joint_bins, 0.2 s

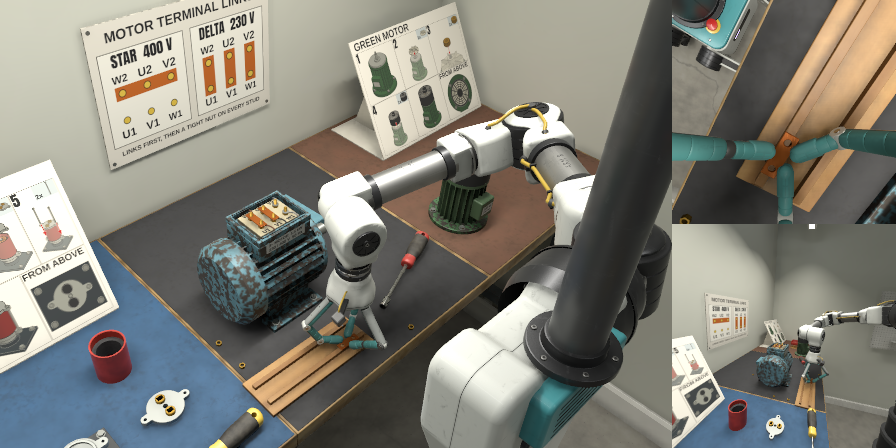R joints 82 47 -98 117 -104 79 -109, 391 -124 -8, 0 0 -100, 100 2 0, 14, tips 0 -15 167, 10 7 166, -10 7 167. Torso joints 333. Base. Camera -134 443 947, 54 -54 -65, -67 -74 5

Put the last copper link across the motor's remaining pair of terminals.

128 128 128 128 128 128 128 0 128 128 128 127 128 128 129 128 127 128 128 128 128
